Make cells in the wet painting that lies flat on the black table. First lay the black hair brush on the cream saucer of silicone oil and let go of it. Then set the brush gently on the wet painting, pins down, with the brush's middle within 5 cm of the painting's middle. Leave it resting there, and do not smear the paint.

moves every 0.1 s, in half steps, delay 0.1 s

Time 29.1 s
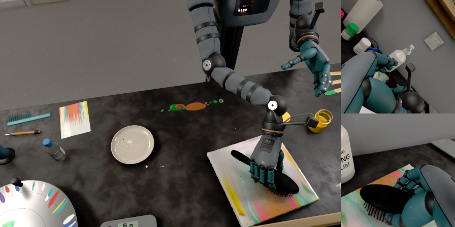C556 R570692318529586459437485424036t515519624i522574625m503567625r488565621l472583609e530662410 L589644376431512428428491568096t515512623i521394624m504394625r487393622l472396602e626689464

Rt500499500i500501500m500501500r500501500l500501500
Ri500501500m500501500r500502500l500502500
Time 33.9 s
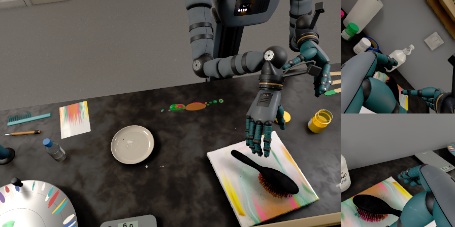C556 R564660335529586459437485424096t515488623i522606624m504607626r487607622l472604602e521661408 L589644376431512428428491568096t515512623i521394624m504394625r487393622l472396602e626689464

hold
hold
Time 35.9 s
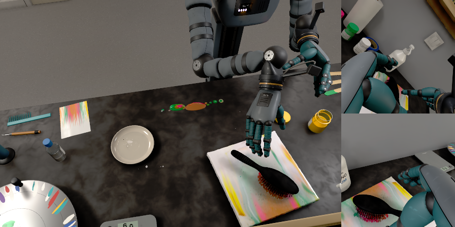C556 R564660335529586459437485424096t515488623i522606624m504607626r487607622l472604602e521661408 L589644376431512428428491568096t515512623i521394624m504394625r487393622l472396602e626689464

hold
hold
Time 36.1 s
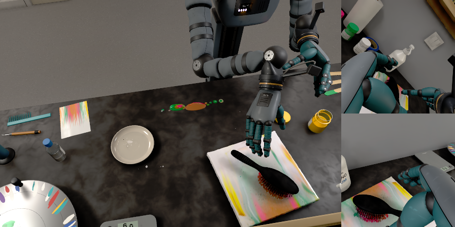C556 R564660335529586459437485424096t515488623i522606624m504607626r487607622l472604602e521661408 L589644376431512428428491568096t515512623i521394624m504394625r487393622l472396602e626689464

hold
hold
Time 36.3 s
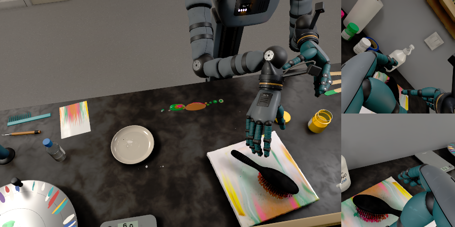C556 R564660335529586459437485424096t515488623i522606624m504607626r487607622l472604602e521661408 L589644376431512428428491568096t515512623i521394624m504394625r487393622l472396602e626689464

hold
hold
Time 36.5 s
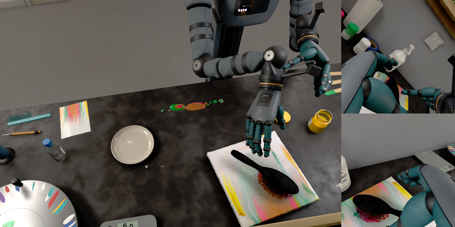C556 R564660335529586459437485424096t515488623i522606624m504607626r487607622l472604602e521661408 L589644376431512428428491568096t515512623i521394624m504394625r487393622l472396602e626689464

hold
hold
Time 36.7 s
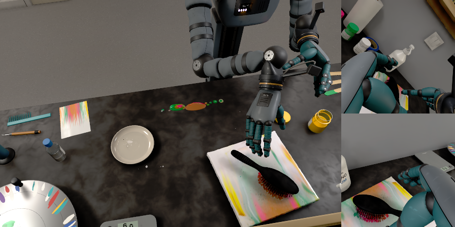C556 R564660335529586459437485424096t515488623i522606624m504607626r487607622l472604602e521661408 L589644376431512428428491568096t515512623i521394624m504394625r487393622l472396602e626689464

hold
hold
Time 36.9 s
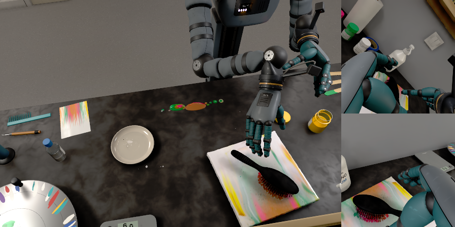C556 R564660335529586459437485424096t515488623i522606624m504607626r487607622l472604602e521661408 L589644376431512428428491568096t515512623i521394624m504394625r487393622l472396602e626689464

hold
hold
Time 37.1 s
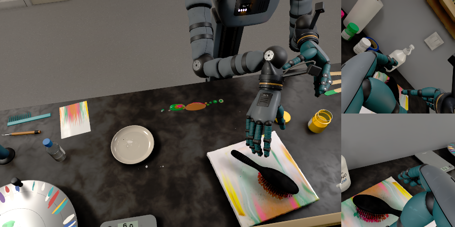C556 R564660335529586459437485424096t515488623i522606624m504607626r487607622l472604602e521661408 L589644376431512428428491568096t515512623i521394624m504394625r487393622l472396602e626689464

done
